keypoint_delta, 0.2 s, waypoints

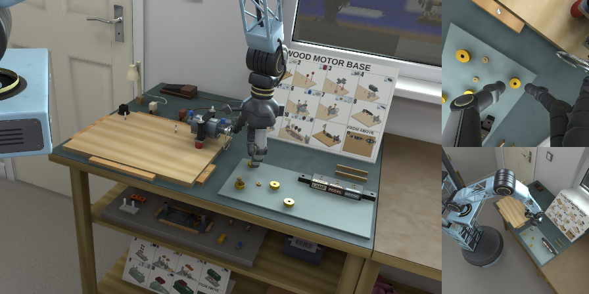R 141 572 1026, 0 100 0, -13 0 99, 38, tips 0 -32 176, 30 125 156, 0 29 178, -30 125 156. Base. Camera 615, 4 48 88, 100 -8 0

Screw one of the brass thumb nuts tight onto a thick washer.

R500514500501500496500500505t500500500i500500500m500501500r500500500
